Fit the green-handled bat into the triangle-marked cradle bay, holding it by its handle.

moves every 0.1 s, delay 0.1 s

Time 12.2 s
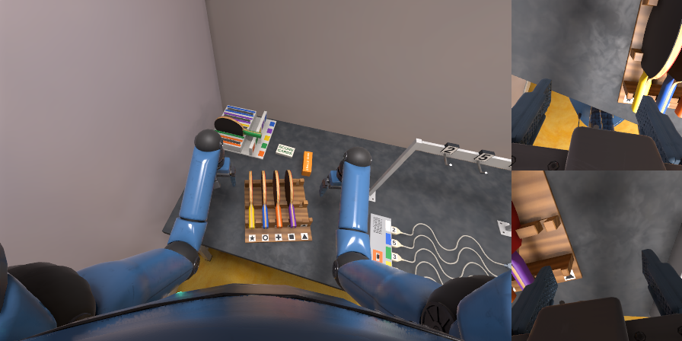C558 R578699349500600500600500497094e561651272 L468684353500600500600500497094e454649278

hold
B501501497
B502504489
B505507477
B508510466
B510514456
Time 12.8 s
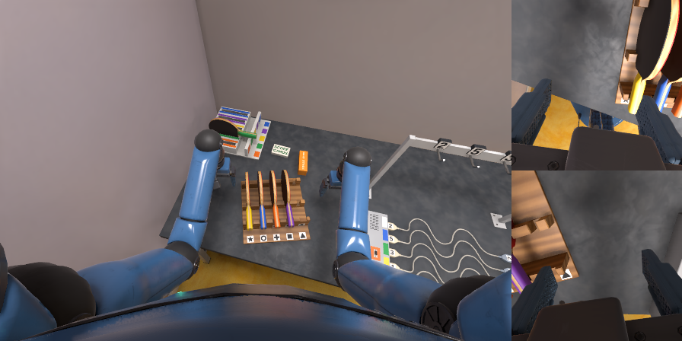C558 R577699350500600500600500497094e561651273 L468684354500600500600500497094e453649278

B512517447
B514519438
B516520432
B517521427
B517522425
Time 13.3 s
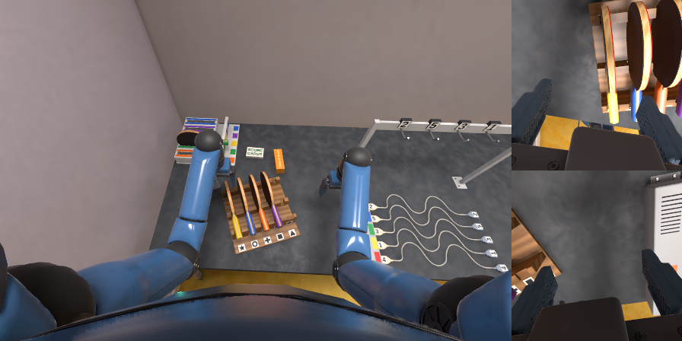C558 R578699350500600500600500497094e561651273 L468684353500600500600500497094e454649276

B518523423
R500500500 B518523423
B517522425
B516521430
B515520435
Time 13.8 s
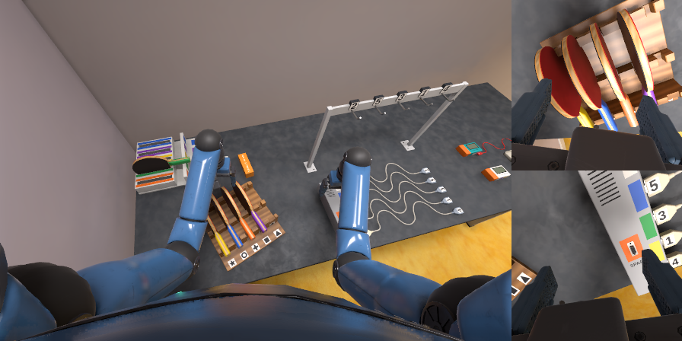C558 R578699349500600500600500497094e561651272 L468684353500600500600500497094e454649276

B513518442
B511515451
B509512461
B506508471
B503505482
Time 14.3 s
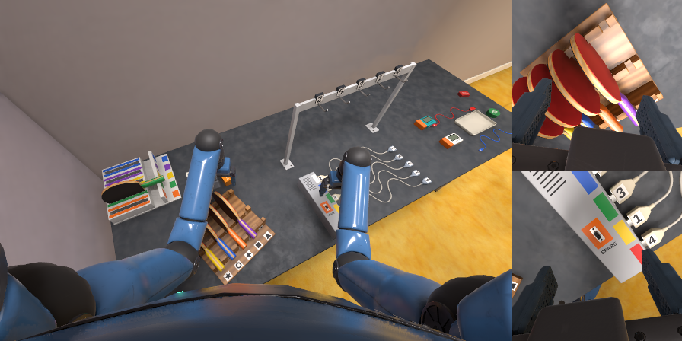C558 R578699349500600500600500497094e561651272 L468684353500600500600500497094e454649277

hold
hold
hold
hold
hold
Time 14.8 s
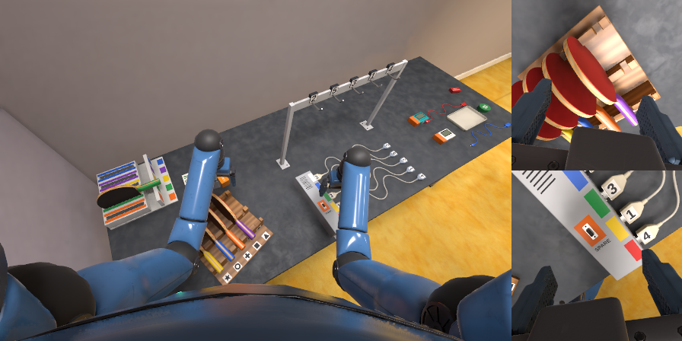C558 R577699350500600500600500497094e561651272 L468684353500600500600500497094e454649279

L499500501500500500460
L497500501500498500500
L493501501500495500500
L487502503500490500500
L482503505500486500500
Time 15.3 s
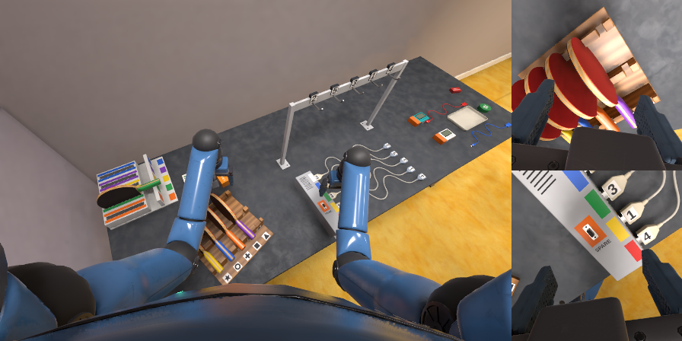C558 R577699349500600500600500497094e561651272 L466685354500600500600500503082e453649278

L478503507500483500500
L475504507500481500500
L474504507500481500500
L475504507500481500500
L475504507500481501500
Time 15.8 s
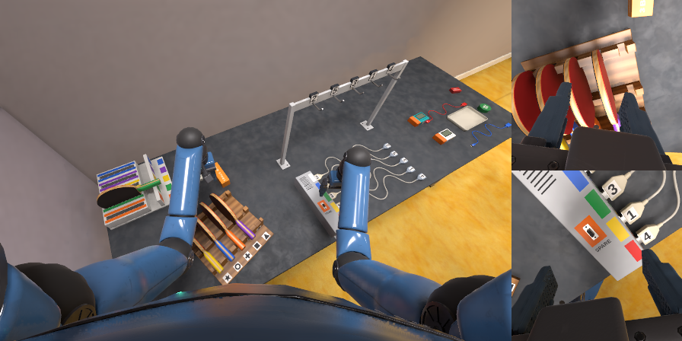C558 R578699349500600500600500497094e561651272 L453687358500600500593500536054e450649280

L475504507500481501500
L475504507500482500500
L475504507501481500500
L475504507501481500500
L475504507500481500500
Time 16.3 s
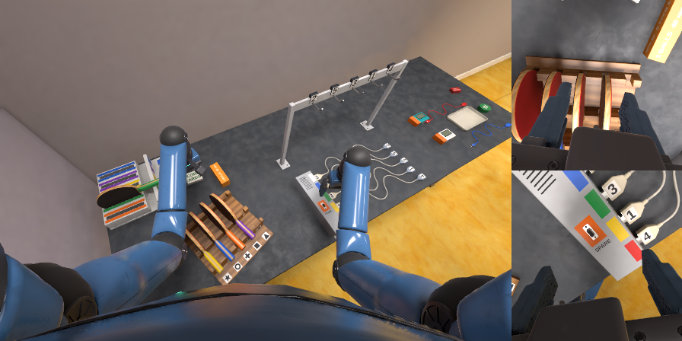C558 R577699349500600500600500497094e561651272 L439690362500600500574500567054e445648283

L475504507500481501500
L475504507500482501500
L475503507500482500500
L475503507500481500500
L475504506500481500500
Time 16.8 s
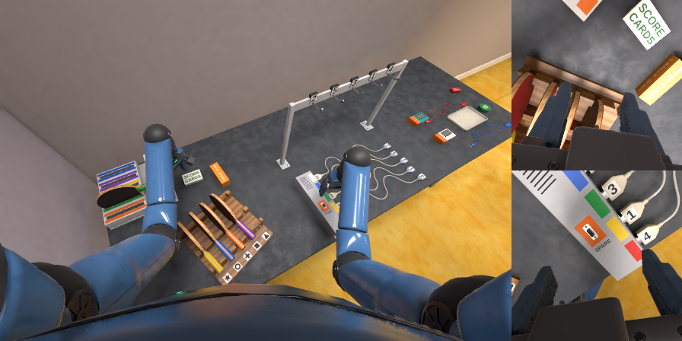C558 R577699349500600500600500497094e561651272 L425692366500600500546500589054e440645288

L475504507501481500500
L475504507501481501500
L475504507500481501500
L475504507500481500500
L475503507500482500500
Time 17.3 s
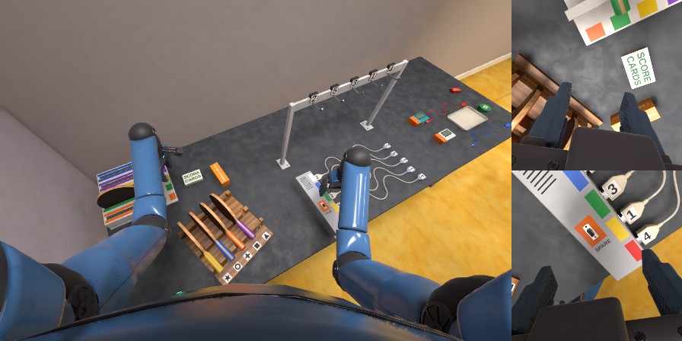C558 R578699349500600500600500497094e561651272 L411694370500600500511500599054e435642293

L475504507500482500500
L475504507500481500500
L475503507500481500500
L475503507501481501500
L477503506501483501500
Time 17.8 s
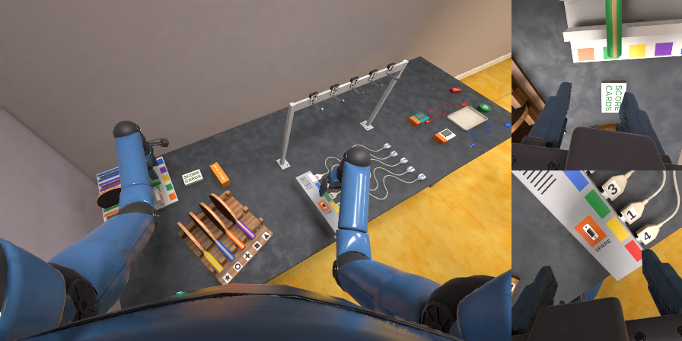C558 R578699349500600500600500497094e561651272 L398697374501600500475501597054e428636299

L480503505500485500500
L485502504500489500500
L491501503500493500500
L496500501
hold
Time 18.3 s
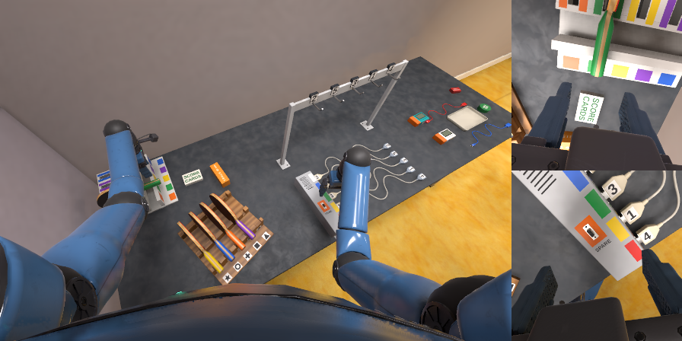C558 R578699349500600500600500497094e561651272 L389698376500600500454500589054e422631304

hold
L500500500
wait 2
R500500500
R500505500e500505500 L500504500e501506499
R500513500e500513500 L500513500e501514499
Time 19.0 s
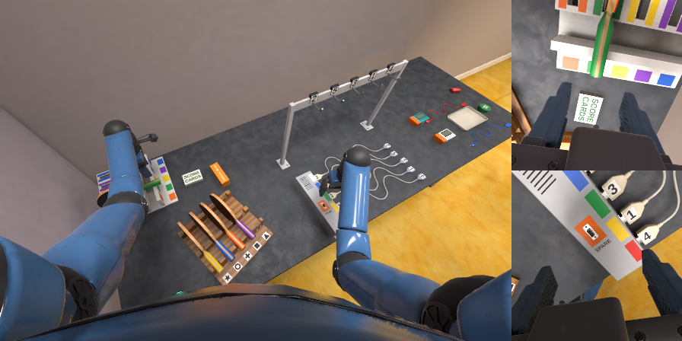C558 R578699349500600500600500497094e561651272 L389698376500600500454500589054e422631304

R500520499e500520500 L500520499e501520499
R500522500e500521500 L500522500e500521500
R500521500e500521500 L500522500e500521500
R500516500e500519500 L500516500e501520499
R500508500e500511500 L500508500e501512499
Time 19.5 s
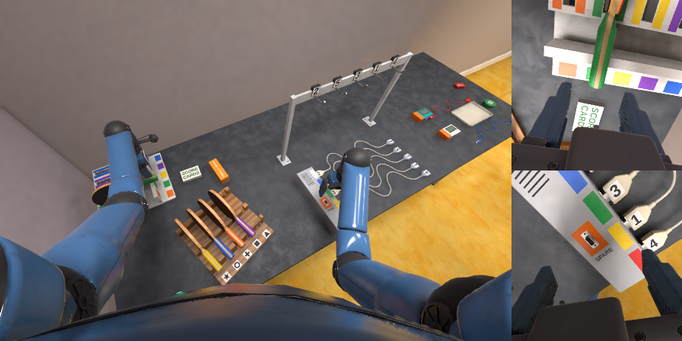C558 R577700349500600500600500497094e561651272 L389699376500600500454500589054e422631304

hold
hold
hold
hold
L500505500500499500500
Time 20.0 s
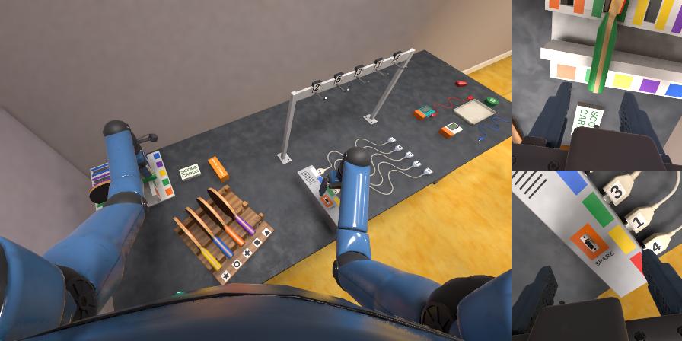C558 R577699350500600500600500497094e561651272 L389698376500600500454500589054e422631304

L499511500
L499517501
L499521501
L500522500
L500519499
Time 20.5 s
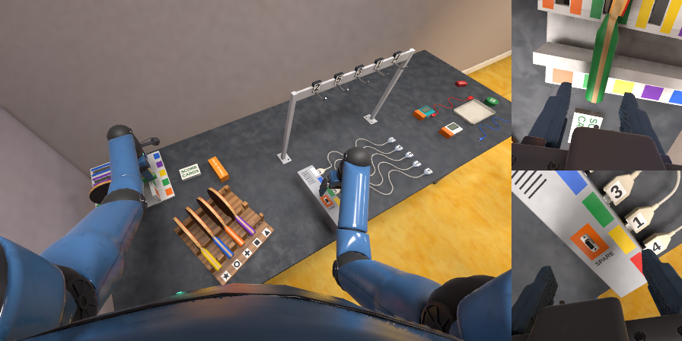C558 R577699350500600500600500497094e561650272 L389705376500600500454500589054e421629306

L500514500
L500511500
L500506500
hold
hold
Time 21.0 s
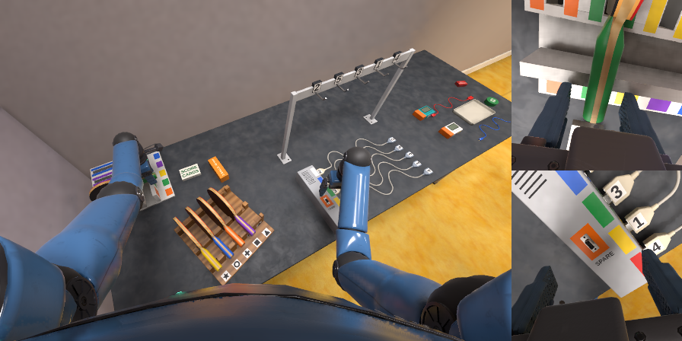C558 R577699350500600500600500497094e561651272 L389713376500600500454500589054e420626308

L500500499500500501460
L500500499500500501460
L500500500500500500460
L500499500
hold
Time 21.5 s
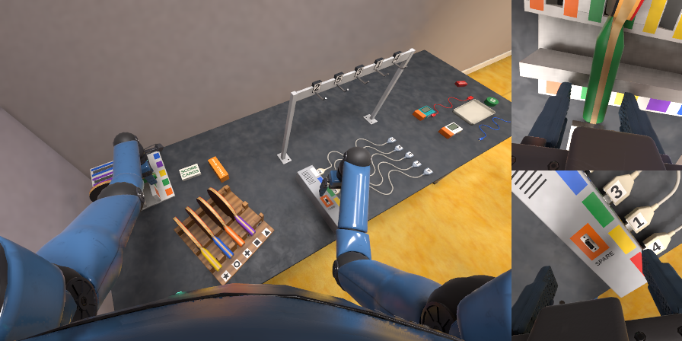C558 R577699350500600500600500497094e561650272 L389713376500600500454500589054e420626308

L500500500500500500460
L500500500500500500472
hold
L500499500
L500494500
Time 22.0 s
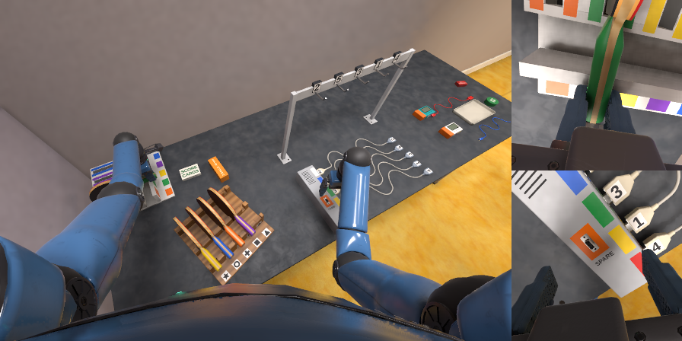C558 R577699350500600500600500497094e561650272 L389713376500600500454500589023e420626308

L500486500
L500475500
L500467499
L500471499
L500482499
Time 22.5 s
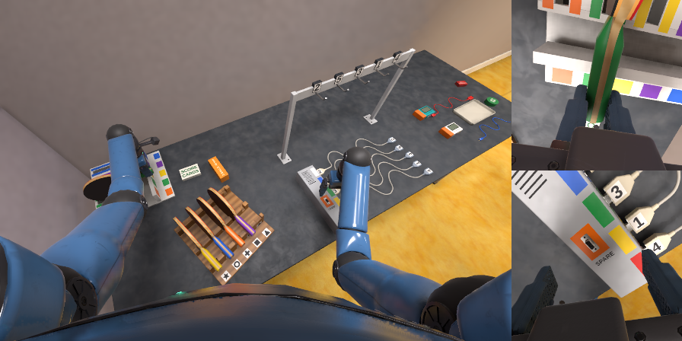C558 R578699350500600500600500497094e561651272 L389701376500600501454500589023e422630304

L500491500
hold
hold
hold
L503494499500501501500
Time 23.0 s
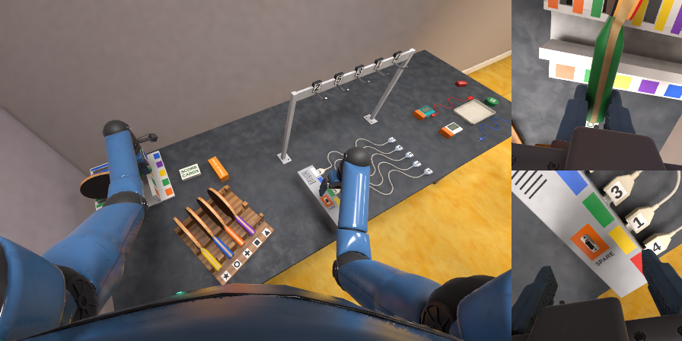C558 R578699349500600500600500497094e561650272 L389698376500600500454500589023e422631304

L509488497499503501500
L522486491498507501500
L535487487498511501500
L544488484498514500500
L548488482498516500500
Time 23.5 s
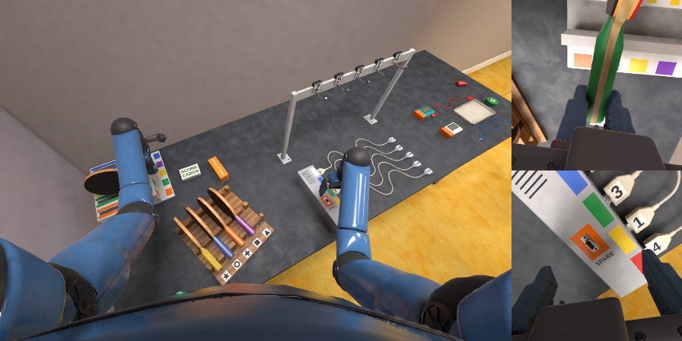C558 R578699349500600500600500497094e561650272 L400692372499600499465501594023e428636299

L550489482498517500500
L551491483499517500500
L551494485500517500500
L551496486502518500500
L552496487503518501500
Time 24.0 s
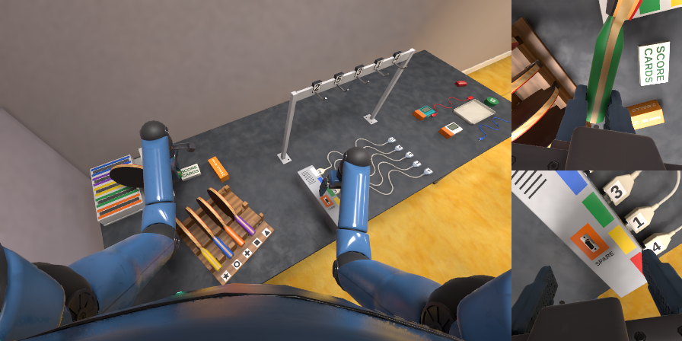C558 R578699350500600500600500497094e561650272 L428688363499600499497501600023e440645288

L552497488503518502500
L552497488503518502500
L552497487503517501500
L551497487503517501500
L551498486503517501500
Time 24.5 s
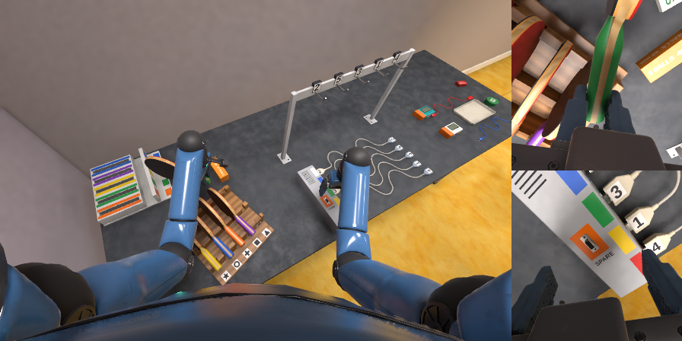C558 R577699350500600500600500497094e561650272 L456686356497600505531496595023e450650278

L551501483503516501500
L550503480503515501500
L547504476501513500500
L545505473500511499500
L543505470498510499500
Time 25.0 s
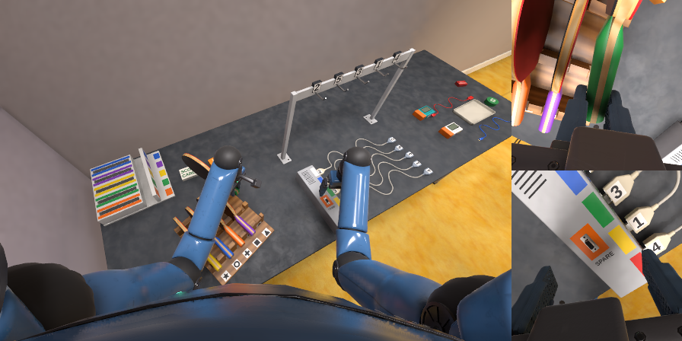C558 R577699350500600500600500497094e561650272 L484688345499600510556493582023e456652269

L541504469496509500500
L536506470495507501500
L530510473495505501500
L522517479496504500500
L514522486497503500500
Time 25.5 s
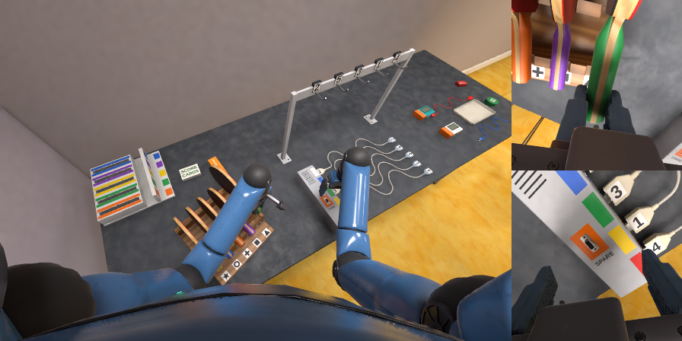C558 R577699350500600500600500497094e561650272 L503692330499600502567499574023e459652265

L506521493
L502515498
L500508500
L500502500
hold
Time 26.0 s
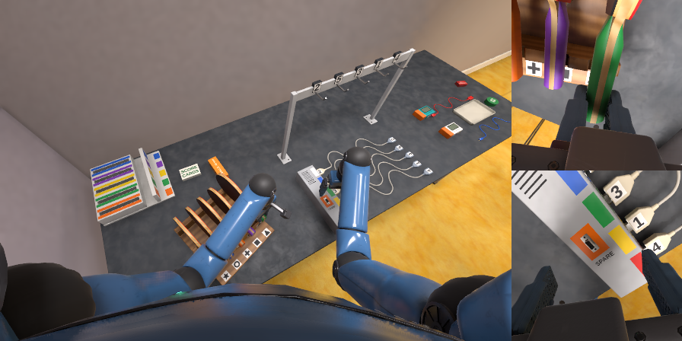C558 R578699349500600500600500497094e561650272 L506701327500600500568500573023e459653263

hold
hold
L499503500
L499508501
L499511501
L500512500
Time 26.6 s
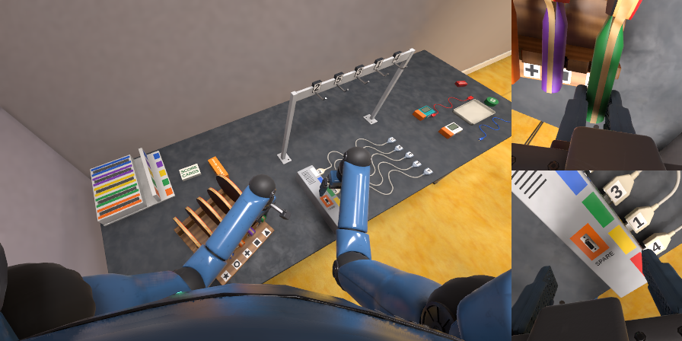C558 R577699350500600500600500497094e561651272 L506703327500600500569500573023e459653263

L500512500
L500511500
L499510500
L499510499
L500509500
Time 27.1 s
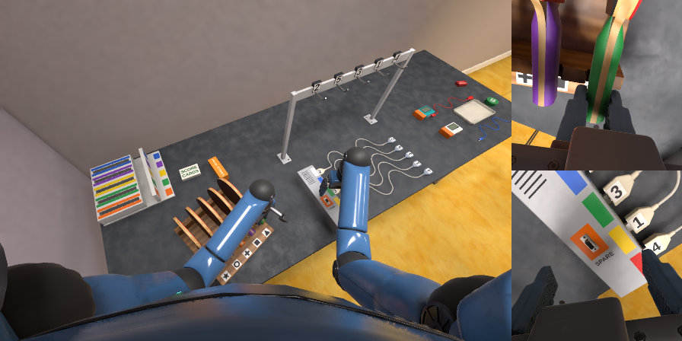C558 R577699350500600500600500497094e561650272 L506710327500600500569500573023e459653263

L500507500
L500503500
hold
L500500499500501499500
hold
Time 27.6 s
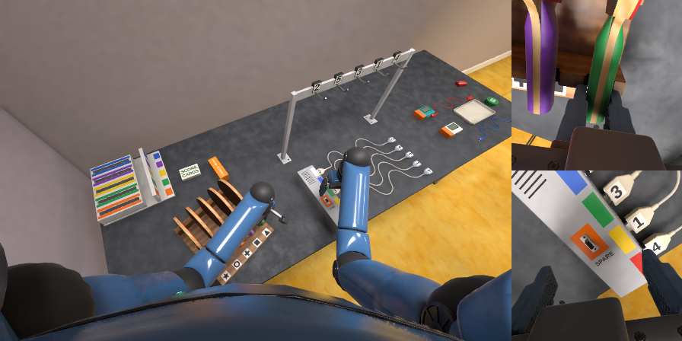C558 R577699350500600500600500497094e561650272 L506713327500600500569500573023e459653263

L500500500
L500500500499500499516
hold
L500501500
hold
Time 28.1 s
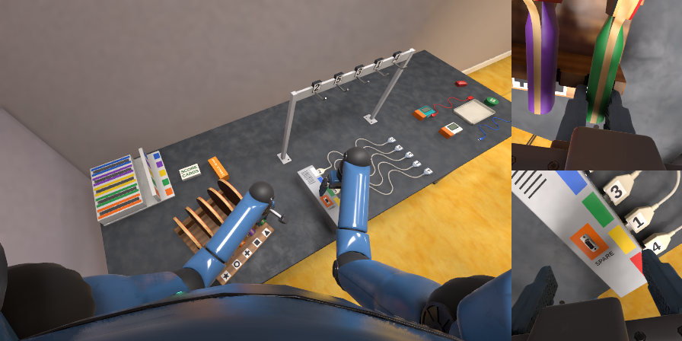C558 R577699350500600500600500497094e561651272 L506712327500600500569500573027e458653263

hold
L500499500500500500500
hold
L500494500
L500486500
L500474499
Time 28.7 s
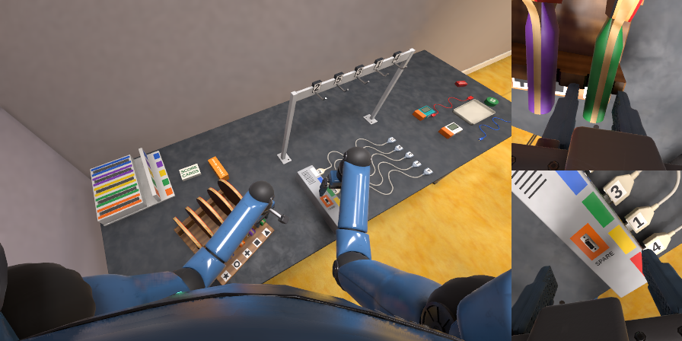C558 R577699350500600500600500497094e561651272 L506712327500600500569500573039e459653263

L500464499
L500459500
L500461500
L500471500
L500482500
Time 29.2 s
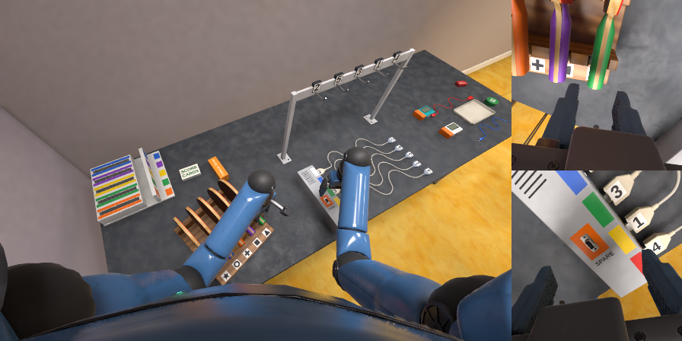C558 R577699350500600500600500497094e561650272 L506693327501600500569499573039e460653264

L500492500
L500497500
hold
hold
hold
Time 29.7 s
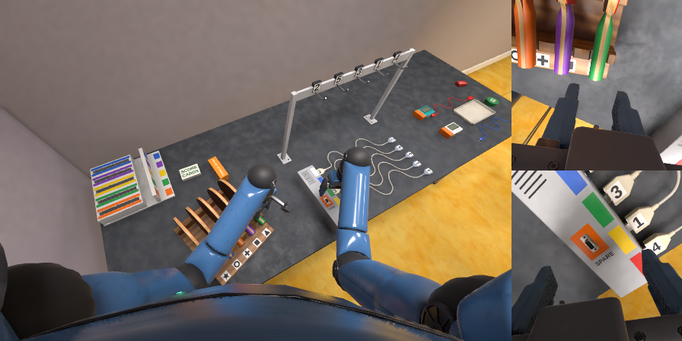C558 R577699350500600500600500497094e561650272 L506688327500600500569500573039e460652265

hold
hold
hold
hold
hold
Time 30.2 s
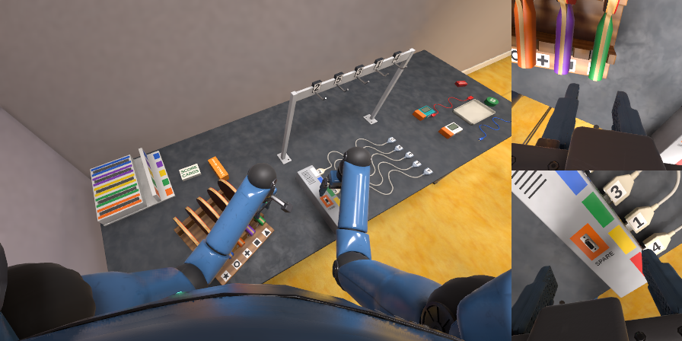C558 R577699350500600500600500497094e561650272 L506688327500600500569500573039e460652265

done
